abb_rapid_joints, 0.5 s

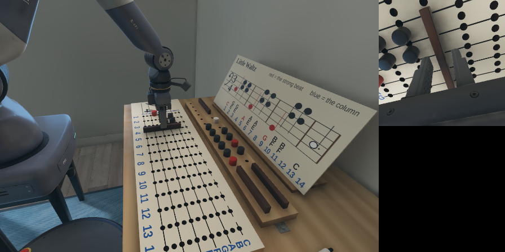R joints -20 45 98 0 37 21, 448 142 34, 0 0 -100, -2 -100 0, 30. Torso joints 506. Base. Camera 359 -481 383, 25 83 -50, 96 -28 1
MoveAbsJ [-19.9,45.1,98.4,0.4,36.5,20.6], vmax, fine, tool0;
g_MoveTo 29.8;
Set_torso [506.4];
Set_base [0.0,0.0,0.0];

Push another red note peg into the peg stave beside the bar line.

MoveAbsJ [-10.0,48.0,86.2,0.4,45.8,10.9], vmax, fine, tool0;
Set_base [0.1,-0.1,0.0];
